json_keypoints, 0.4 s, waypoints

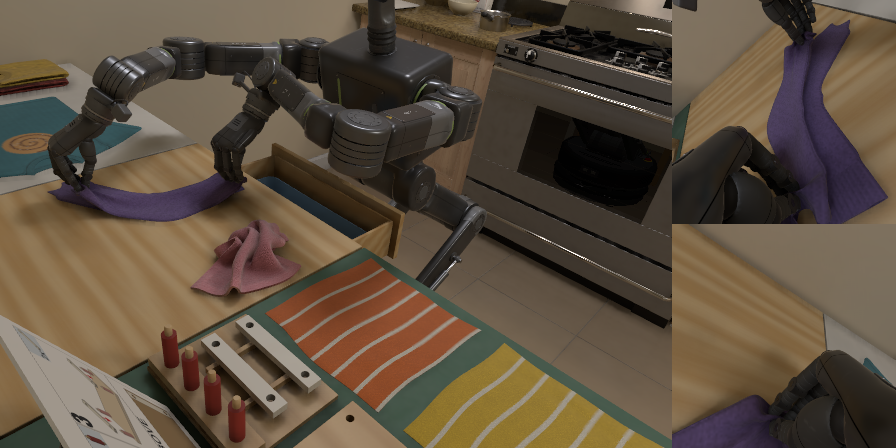R 717 -206 201, -1 0 -100, 97 -24 -1, 0, tips 13 37 125, 21 51 126, 2 49 126, -13 47 122, -28 49 109. L 451 -68 202, -1 0 -100, -100 1 1, 0, tips 15 -37 125, 21 -51 126, 6 -50 126, -13 -47 122, -28 -49 109. Base. Camera 1031 781 739, -62 -57 -54, -71 70 9
{"right": {"points": [718.0, -206.0, 320.8, 707.6, -203.3, 200.9, 727.0, -208.0, 200.8], "thumb": [13.5, 36.8, 125.0], "index": [21.3, 51.2, 125.8], "middle": [1.6, 49.3, 126.2], "ring": [-12.6, 46.8, 121.7], "little": [-27.6, 49.2, 109.2]}, "left": {"points": [452.5, -68.6, 322.3, 441.5, -68.0, 202.4, 461.5, -68.1, 202.2], "thumb": [15.4, -36.9, 124.8], "index": [21.2, -50.7, 125.8], "middle": [6.3, -50.2, 125.6], "ring": [-12.6, -46.5, 121.8], "little": [-27.8, -49.1, 109.1]}, "base": [0.0, 0.0, 0.000]}

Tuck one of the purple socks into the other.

{"right": {"points": [698.4, -238.4, 295.5, 688.3, -234.7, 175.5, 707.3, -240.8, 175.4], "thumb": [19.4, 75.2, 105.8], "index": [18.8, 31.6, 116.4], "middle": [5.5, 36.9, 119.4], "ring": [-12.6, 47.6, 121.7], "little": [-27.5, 49.4, 109.2]}, "left": {"points": [440.6, -102.8, 296.7, 428.7, -102.6, 176.9, 448.7, -103.2, 176.5], "thumb": [19.7, -74.1, 105.4], "index": [18.4, -28.3, 114.2], "middle": [5.2, -40.0, 120.3], "ring": [-12.6, -47.2, 121.7], "little": [-27.7, -49.9, 109.1]}, "base": [-0.1, 0.0, 0.000]}
